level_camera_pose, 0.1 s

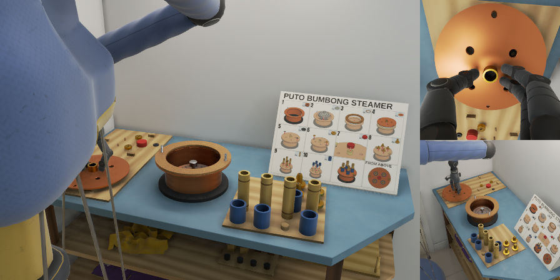R -403 649 1263, 0 100 0, -96 0 29, 44, tips 0 -34 176, 15 32 178, -15 32 178. Base. Camera 696, 0 40 92, 100 0 0
R399662566500600500404500529044t500500500i500500500m500500500 B500500500

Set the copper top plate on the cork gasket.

R399662566500600500404500529035t500504501i500494500m500495500
